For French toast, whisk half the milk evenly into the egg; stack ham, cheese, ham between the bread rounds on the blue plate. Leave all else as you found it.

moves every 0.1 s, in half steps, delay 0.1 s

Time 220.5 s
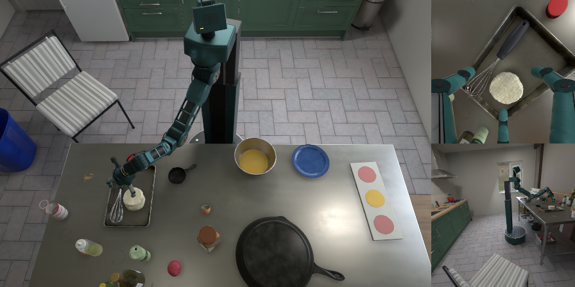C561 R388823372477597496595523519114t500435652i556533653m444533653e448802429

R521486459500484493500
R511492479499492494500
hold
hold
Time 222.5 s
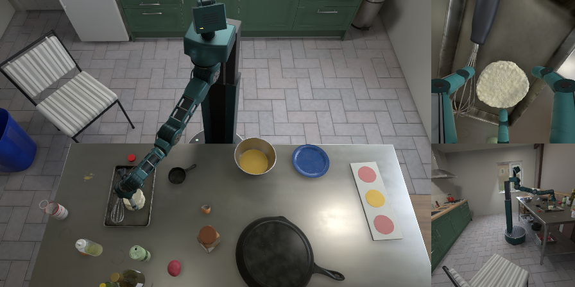C561 R392842365500600501600501491115t500434652i557533653m443533653e444781420

hold
Rt500505500i498499500m502499500
Rt500511500i493496500m507496500
Rt500513500i490494500m510494500
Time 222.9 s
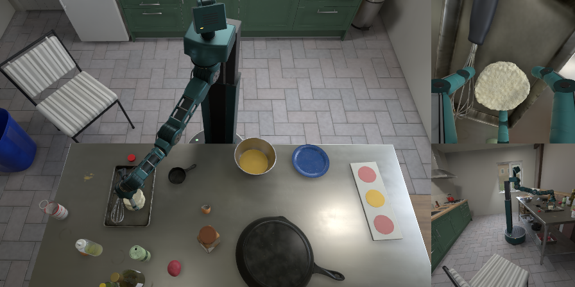C561 R392842365500600500600500490112t500437652i556532653m444532652e444782420

Ri490494500m510494500
R500500500i496498500m504498500
Rt500503500i496498500m504498500
Rt500494500i497498500
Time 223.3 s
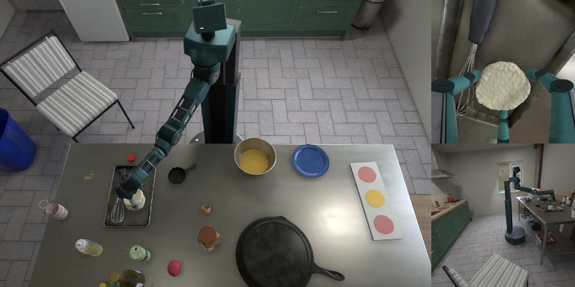C561 R392842365500600500600500491091t500447652i547527653m453527652e444782420

Rt500501500i490494499m510494499
Ri490494499m510494499
hold
Rt500505500i493496500m507496500
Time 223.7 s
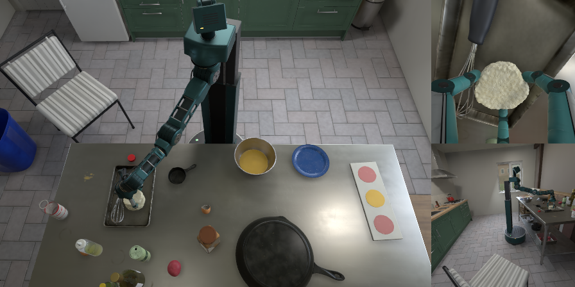C561 R392842365500600500600500491080t500447653i540523652m460523652e444782420

Ri495497500m505497500
hold
hold
hold
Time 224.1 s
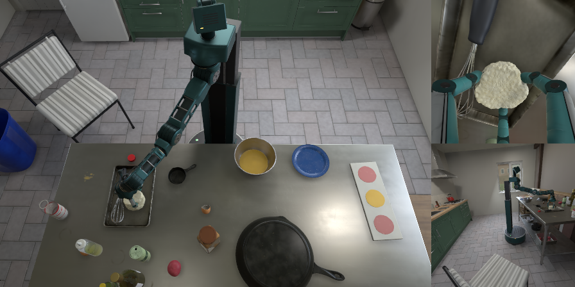C561 R392842365500600500600500491074t500450653i537521652m463521652e444782420

R500488500502500501500i498499500m502499500
R498472499501500503500
R501450498501500510500t500501500
R507438500502500515500
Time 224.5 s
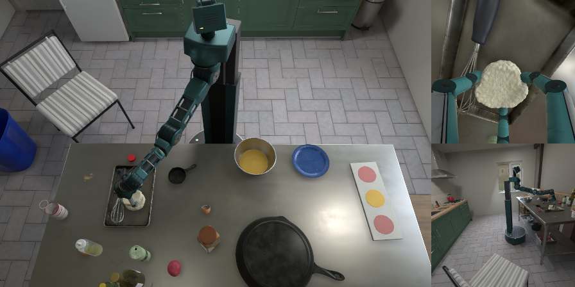C561 R391838365498600500600502490074t500450653i537522653m463522652e444782420

R528436501502498515500i498499500m502499500
R551448502502494511500
R581472506503488507500
R601490512503484502500
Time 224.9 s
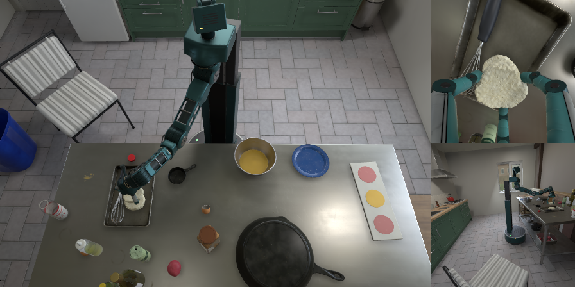C561 R398827365488599501599512493075t500450653i538522653m462522653e450789420

R611500518504480500500
R614502518504476500500
R614504515504472500500
R613506512506470502500
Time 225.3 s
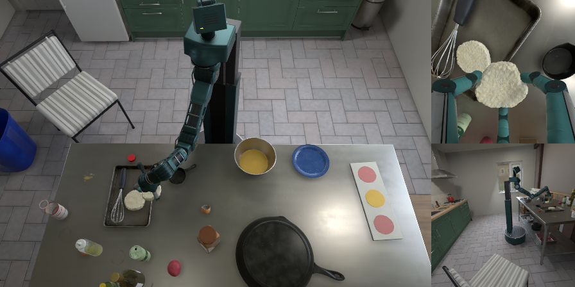C561 R421826369487599501599513509075t500450653i538522653m463522653e463804423

R612506510506468502500
R613506508504466500500
R612504510503464499500
R614502511501464498500
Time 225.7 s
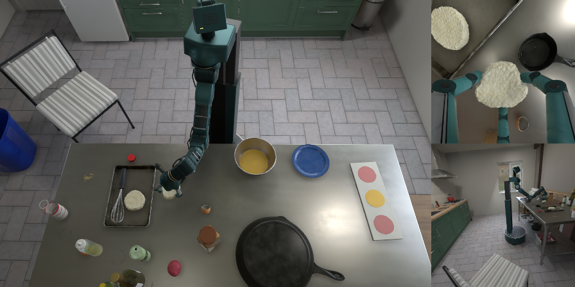C561 R444827370485599500594514532075t500450653i537522653m463522653e476813427

R614502515501464498500
R604502516501466498500
R566502511501478498500
R526500504
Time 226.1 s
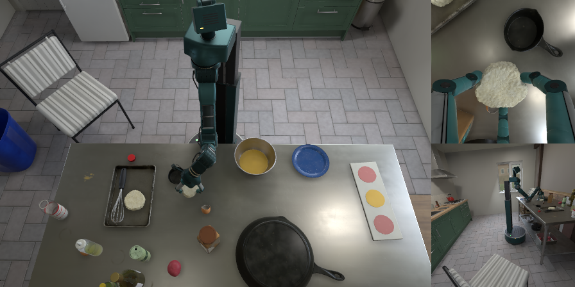C561 R467828373486599497583514554074t500450653i537522653m463522653e487819432

hold
R497500498
hold
B500500496
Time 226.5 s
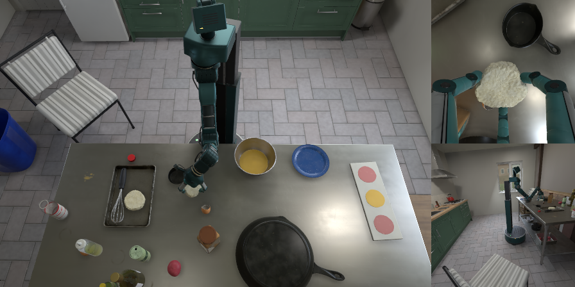C561 R467828373486599497583513555074t500450653i537522653m463522653e489819432

B500500488
B500500478
R497500501 B500500469
B500500460
